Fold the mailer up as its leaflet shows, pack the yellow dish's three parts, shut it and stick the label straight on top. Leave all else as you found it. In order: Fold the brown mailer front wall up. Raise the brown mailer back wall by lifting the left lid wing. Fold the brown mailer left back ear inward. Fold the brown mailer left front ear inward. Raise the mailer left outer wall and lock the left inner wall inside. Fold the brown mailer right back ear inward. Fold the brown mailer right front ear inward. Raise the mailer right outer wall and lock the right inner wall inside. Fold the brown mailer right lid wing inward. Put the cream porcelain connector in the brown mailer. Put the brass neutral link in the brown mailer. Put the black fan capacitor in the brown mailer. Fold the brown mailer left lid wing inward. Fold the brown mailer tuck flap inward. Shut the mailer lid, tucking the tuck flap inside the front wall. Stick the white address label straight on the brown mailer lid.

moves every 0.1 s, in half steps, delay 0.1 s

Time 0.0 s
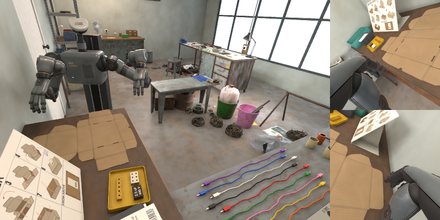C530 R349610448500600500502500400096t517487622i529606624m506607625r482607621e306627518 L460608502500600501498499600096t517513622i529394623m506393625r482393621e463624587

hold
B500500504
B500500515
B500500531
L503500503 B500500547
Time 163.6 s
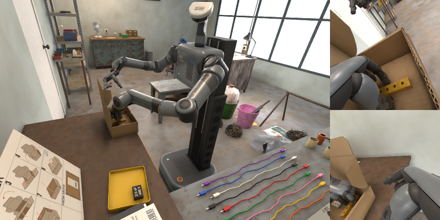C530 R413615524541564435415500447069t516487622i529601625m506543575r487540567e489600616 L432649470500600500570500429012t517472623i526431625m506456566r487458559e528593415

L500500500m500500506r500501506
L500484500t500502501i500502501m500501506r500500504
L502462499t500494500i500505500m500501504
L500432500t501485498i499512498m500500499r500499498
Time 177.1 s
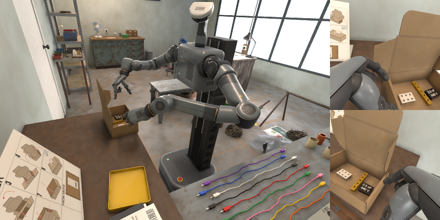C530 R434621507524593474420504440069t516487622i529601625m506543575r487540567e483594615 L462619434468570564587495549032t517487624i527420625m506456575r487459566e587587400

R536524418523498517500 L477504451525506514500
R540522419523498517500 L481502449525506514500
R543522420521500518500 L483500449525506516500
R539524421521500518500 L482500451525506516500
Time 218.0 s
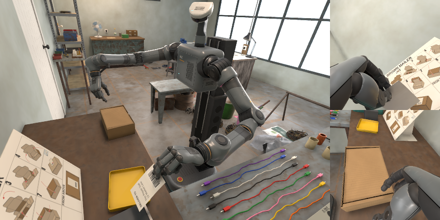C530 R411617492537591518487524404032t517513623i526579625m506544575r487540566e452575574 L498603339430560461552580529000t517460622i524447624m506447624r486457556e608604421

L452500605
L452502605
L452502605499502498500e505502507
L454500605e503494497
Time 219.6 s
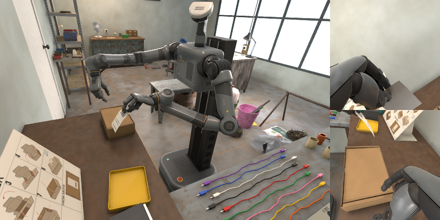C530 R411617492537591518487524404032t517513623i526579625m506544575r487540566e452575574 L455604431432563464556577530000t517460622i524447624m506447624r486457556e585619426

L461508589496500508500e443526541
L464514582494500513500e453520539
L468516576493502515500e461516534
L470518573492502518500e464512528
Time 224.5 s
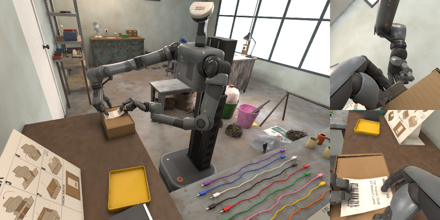C530 R419628470537592516487522403031t517513624i526577624m506544575r487540566e453580559 L440628474418537457533593517000t517462623i524447624m506447624r486457556e559628445

Lt500503500i500497500m500497500
Ri501510501 Lt500510500i501490500m500489500r500501504
Lt501519501i501485501m500484501r500501505
Lt501528500i502481501m500481501r500501505
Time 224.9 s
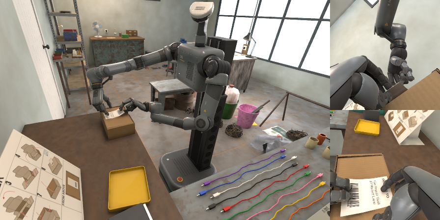C530 R419628470537592516487522403031t517513624i526577625m506544575r487540566e453580559 L440628474418537457533593517005t516464622i524443624m506442624r486458557e559628445

Ri501511500 Lt501533499i502483500m500484500r500501505
Lt501533498i501490500r500501505
Lt501533498r500501504
Lt501533497i500498500
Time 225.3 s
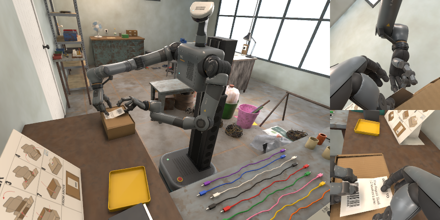C530 R419628470537592516487522403031t517513624i526578625m506544575r487540566e453580559 L440625473418537457532593518038t517476622i526421624m506421624r487459565e558628445

Ri501512500 Lt501534497i500499500
Lt501533497
hold
Lt502532498
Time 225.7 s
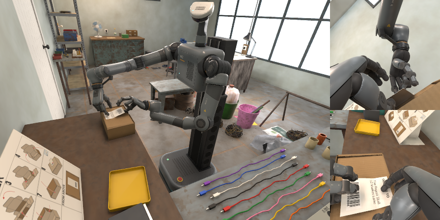C530 R419628470537592516487522403031t517513624i526578625m506544575r487540566e453580559 L440625473417536457532593518041t517477622i527420625m506420624r487460566e558628445

Ri501512500 Lt502530498
Ri501513500 Lt503528498
Lt503525497
Lt503524497
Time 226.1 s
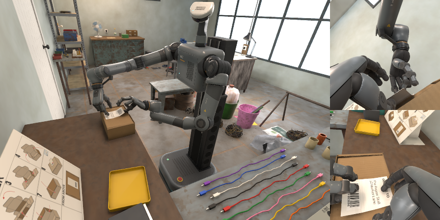C530 R419628470537592516487522403031t517513624i526578625m506544575r487540566e453580559 L440625473417536457532593518041t518478623i527420625m506420624r487460566e558628444

Lt503524498
Ri501513500
hold
hold
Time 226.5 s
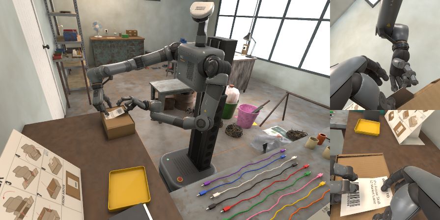C530 R419628471536592516487522403031t517513624i526578625m506544575r487540566e453580559 L440625473418537457533593518039t519475622i527420625m506420624r487460566e559628445

Ri501513500
hold
Ri501514500
hold
hold
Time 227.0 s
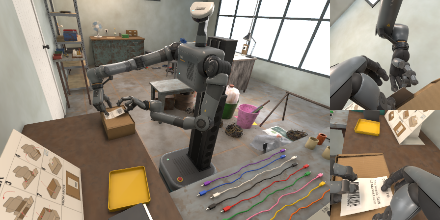C530 R419628471536592516487522403031t517513624i526579625m506544575r487540566e453580559 L440625473418537457533593518039t519475622i527420625m506420624r487460566e559628445

hold
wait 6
Ri501514501 Lt503526499
hold
hold
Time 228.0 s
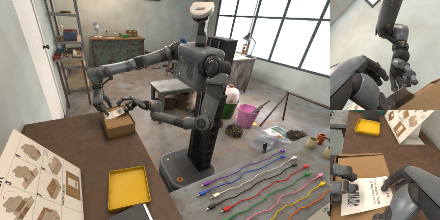C530 R419628471536592516487522403031t517513624i526579625m506544575r487540566e453580559 L440625473418537457533593518039t519475622i527420625m506420624r487460566e559628444

hold
Ri501514499
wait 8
L501522504
L512516508
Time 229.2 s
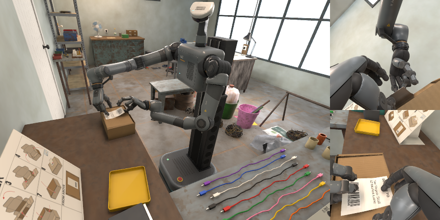C530 R419628471536592516487522403031t517513624i526579625m506544575r487540566e453580559 L441625473418538457533593518039t519476621i527420625m506420624r487460566e559628444

L520512514
L529514519t501524499
L536516523t500524499
L537520518t499523499
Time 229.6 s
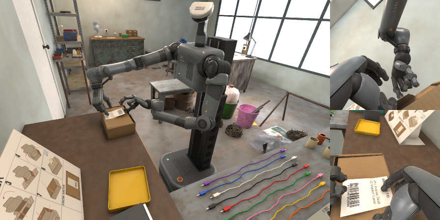C530 R419628471537592516487522403031t517513624i526579625m506544575r487540566e453580559 L445625476418537457533593518044t521481622i527420625m506420624r487460566e561628445

R503512501 L528514507t498518499
R507500502 L525504497t497509500
R517494506 L525494493t497492502
R528494511i501506499 L530492493t497488502
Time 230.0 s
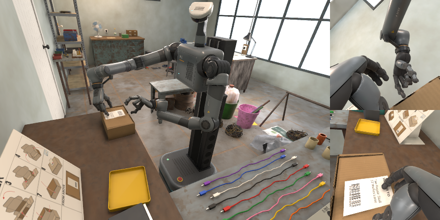C530 R420627471537591517487524404037t517513624i528591625m506544575r487540566e453580561 L452626478418538457533593518060t518497622i527420625m506420624r487460566e568629444

R532496516i500497500 L530490495t498490502
R530500517i499490500 L529490498
R522506513i499489500 L526492497
R513514506i499492500e501500515 L528492494
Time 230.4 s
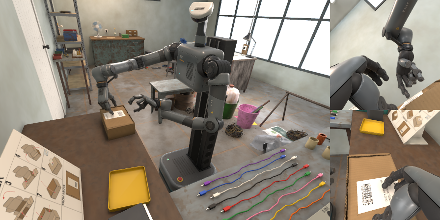C530 R427627475537591518487524404034t517513623i527583625m506544575r487540566e454581568 L458623477418538457533593518051t517487624i527420625m506420624r487460566e573628442

R505516502 L521494494
L510498498
R506502504 L510498492
R516492509 L522494479
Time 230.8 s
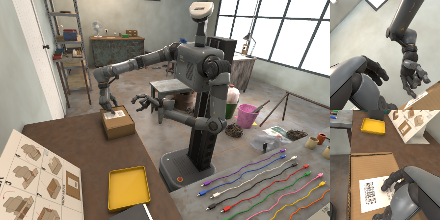C530 R427628475537591518487524404031t517513624i526579625m506544575r487540566e454581568 L462622476418538457533593518050t517487624i527420625m506420624r487460566e576628441

R525486514 L533488468
R532488516 L537484467
R532498516 L537486467
R526506512 L535486468
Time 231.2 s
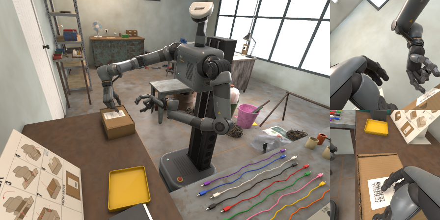C530 R433626478536591518487524404032t517513624i527579625m506544575r487540566e454581573 L469619470418538457533593518050t517487624i527420625m506420624r487460566e582625436

R518514508 L535486468
R510520503 L534486466e531470463
R503518501 L527490475e523474470
R501510502 L513496489e510488488
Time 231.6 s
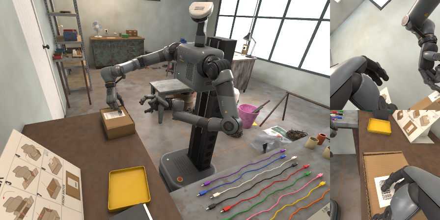C530 R436629479537591518487524404031t517513624i526578625m506544575r487540566e455583577 L476616463418538457533593518050t517487624i527420625m506420624r487460566e590619429

Le504500499
L498502501
hold
R501500502t500493500i501509500 Lt500506500i501494500m500494500
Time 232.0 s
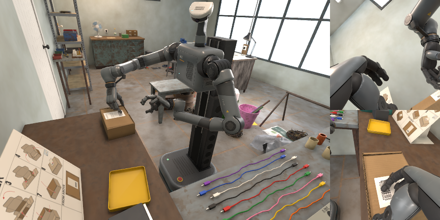C530 R436629479537591517487523404031t517513624i526578625m506544575r487540566e455583577 L477616462418538457533593518050t517487624i527420625m506420624r487460566e592618427

R501482502t500490500i501515500 Lt500510500i501490500m500490500
R493462511i502515500
R481452530i501505500
R473454548i500498500
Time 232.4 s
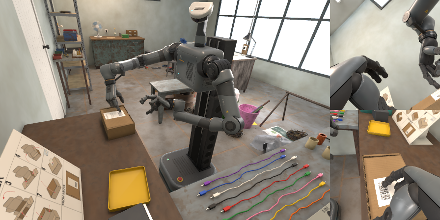C530 R435624481537591518487524404047t517504624i528593625m506544575r487540566e455581578 L477616462418538457533593518068t517496624i527411625m506411624r487460566e592618427

R466456557
R461460561
R459462562i500499500
R462460563
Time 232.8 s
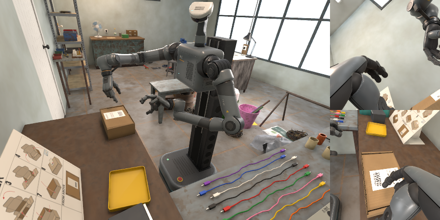C530 R427614494537591518487524404047t517503623i527590625m506544575r487540566e455576585 L477616462418538457533593518070t516497624i527410625m506410624r487460566e592618427

R464460563
R471470549
R485486523
hold
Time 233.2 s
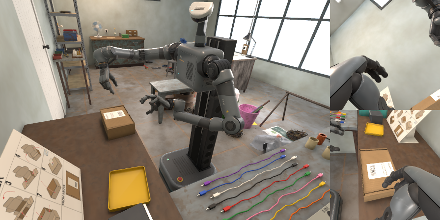C530 R420607505537591518487524404047t517503623i527589625m506544575r487540566e456572591 L477616462418538457533593518070t516497624i527410625m506410624r487460566e592618427

hold
hold
hold
hold
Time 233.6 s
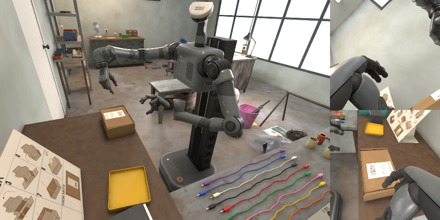C530 R420607505537591518487524404047t517503623i527589625m506544575r487540566e456572591 L477616462418538457533593518070t516497624i527410625m506410624r487460566e592618427

L502500499
hold
hold
hold
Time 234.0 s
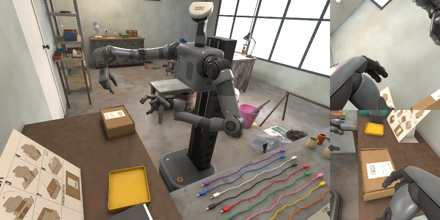C530 R420607505537591518487524404047t517503623i527589625m506544575r487540566e456572591 L477616462418538457533593518070t516497624i527410625m506410624r487460566e592618427

hold
hold
hold
hold
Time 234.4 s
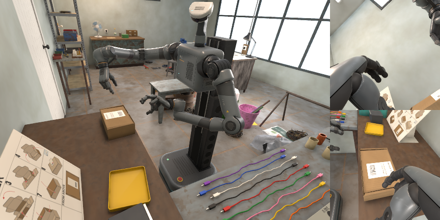C530 R420607505537591518487524404047t517503623i527589625m506544575r487540566e456572591 L477616462418538457533593518070t516497624i527410625m506410624r487460566e592618427

hold
hold
hold
hold
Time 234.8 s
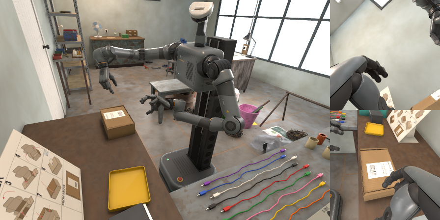C530 R420607505537591518487524404047t517503623i527589625m506544575r487540566e456572591 L477616462418538457533593518070t516497624i527410625m506410624r487460566e592618427

done
